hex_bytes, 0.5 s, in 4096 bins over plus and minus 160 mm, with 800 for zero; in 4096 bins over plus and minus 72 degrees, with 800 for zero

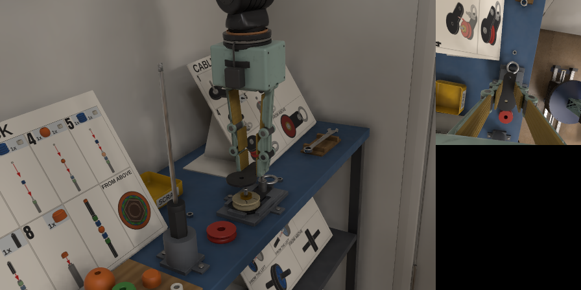R 43 402 881, 0 100 0, 84 0 -54, 33. Camera 495, -3 38 92, 100 7 0

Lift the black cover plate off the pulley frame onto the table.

78538584D7FE80080EFF6
